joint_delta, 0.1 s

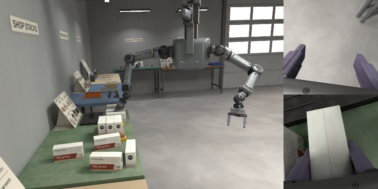R joints 37 84 -102 90 -12 -43 -21, 255 -701 64, 20 -60 -77, -95 -32 0, 62. L joints 5 61 -36 100 -21 -27 -111, 491 367 109, 60 -12 -79, -20 -98 0, 94. Torso joints 523. Base. Camera 2085 186 688, -93 -30 -22, -30 95 -4

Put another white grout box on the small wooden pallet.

R502506502507497499499487 B500500500
